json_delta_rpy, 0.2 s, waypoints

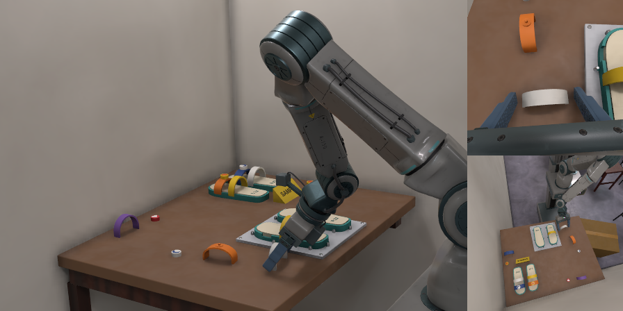R 501 -119 19, 57 10 -81, 17 -99 0, 86. Base. Camera -275 1163 665, 54 -79 -27, -83 -55 -5

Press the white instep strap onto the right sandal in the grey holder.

{"arm": {"position": {"x": -0.1, "y": -0.1, "z": 0.1}, "rotation": {"roll": 0.0, "pitch": 0.0, "yaw": 0.5}, "grip": 0.42}}
